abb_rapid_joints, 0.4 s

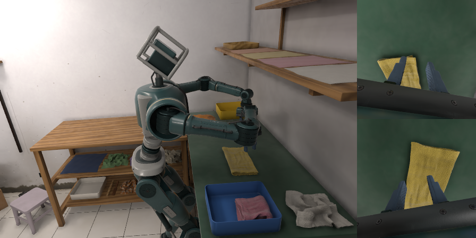R joints 82 23 -90 92 -99 88 -37, 473 -66 120, 3 -2 -100, -96 -28 -2, 43. L joints 91 32 -99 80 94 -82 -70, 535 170 140, -2 -2 -100, 89 -45 -1, 41. Torso joints 391. Base. Camera 40 -1087 723, 6 93 -36, 99 -9 -7
T_ROB_R: MoveAbsJ [82.0,23.4,-89.7,91.9,-99.3,87.8,-37.4], vmax, fine, tool0;
T_ROB_R: g_MoveTo 42.9;
T_ROB_L: MoveAbsJ [91.1,32.4,-98.8,79.7,94.2,-82.0,-70.2], vmax, fine, tool0;
T_ROB_L: g_MoveTo 41.0;
Set_torso [390.7];
Set_base [0.0,0.0,0.0];

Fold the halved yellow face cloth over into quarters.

T_ROB_R: MoveAbsJ [81.8,21.7,-91.4,99.2,-101.1,87.3,-43.2], vmax, fine, tool0;
T_ROB_R: g_MoveTo 41.1;
T_ROB_L: MoveAbsJ [90.6,31.5,-99.3,80.2,94.8,-80.9,-83.5], vmax, fine, tool0;
